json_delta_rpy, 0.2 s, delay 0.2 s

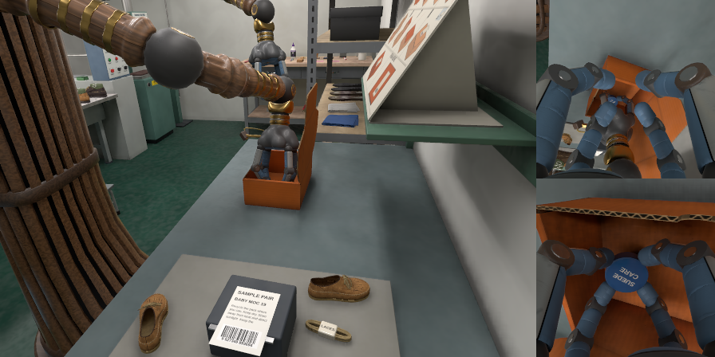R 645 7 42, -5 -38 -93, 78 56 -27, 46, tips 0 -32 179, 33 0 179, 1 33 179, -32 0 179. L 598 323 249, 10 -29 -95, 47 86 -21, 40, tips 0 30 179, 30 0 179, 0 -30 179, -30 0 179. Base. Camera 757 -877 500, -13 89 -44, 99 13 -4

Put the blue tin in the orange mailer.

{"right": {"position": {"x": -0.2, "y": -0.5, "z": -0.6}, "grip": 0.24, "thumb": {"thumb_x": 0.0, "thumb_y": -6.7, "thumb_z": 2.5}, "index": {"index_x": 8.7, "index_y": 0.0, "index_z": 3.0}, "middle": {"middle_x": 0.0, "middle_y": 9.2, "middle_z": 3.1}, "ring": {"ring_x": -9.2, "ring_y": 0.0, "ring_z": 3.2}}, "left": {"grip": 0.21}}
